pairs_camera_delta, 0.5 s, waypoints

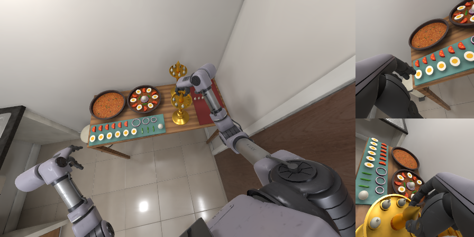R 26 -150 735, -3 43 90, -94 -33 13, 10, tips 13 29 124, 22 64 125, 5 46 63, -12 43 56, -28 40 50. L -538 215 651, 7 46 89, 47 77 -43, 96, tips 15 12 123, 26 -105 124, 5 -106 125, -16 -106 122, -40 -102 103. Base. Camera 1744, 0 -43 -90

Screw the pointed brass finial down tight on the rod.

R: position x=+0 y=-1 z=-1 rotation rx=+0.7 ry=+1.6 rz=+3.3 grip=-10 thumb thumb_x=+8 thumb_y=+30 thumb_z=-12 index index_x=-3 index_y=-29 index_z=-14 middle middle_x=+0 middle_y=+0 middle_z=+0 ring ring_x=+0 ring_y=+0 ring_z=+0 little little_x=+0 little_y=-1 little_z=+1 | L: position x=+0 y=+0 z=+0 thumb thumb_x=+0 thumb_y=+0 thumb_z=+0 | base forward=+0 left=+0 turn_left=+0.0
